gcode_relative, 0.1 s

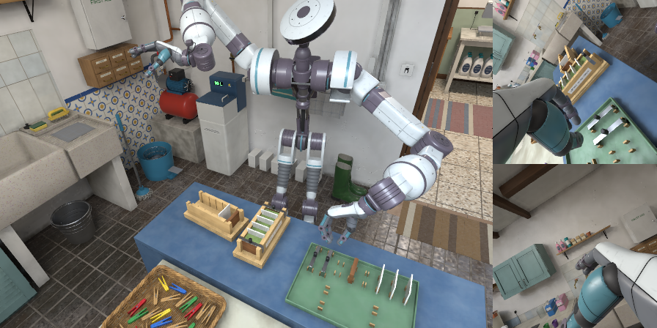R 473 -580 668, 68 -67 -30, -55 -73 39, 119, tips 21 -14 152, 30 130 154, 6 130 155. L 729 249 164, 34 -8 -94, 19 98 -1, 14, tips 21 -41 153, 30 -75 154, 6 -75 154. Base. Camera 1494 212 1024, -76 -28 -58, -31 95 -5

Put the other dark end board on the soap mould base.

T2 G91 G1 X3.7 Y19.2 Z-4.4 A0.3 B-0.2 C0.1 S13.7
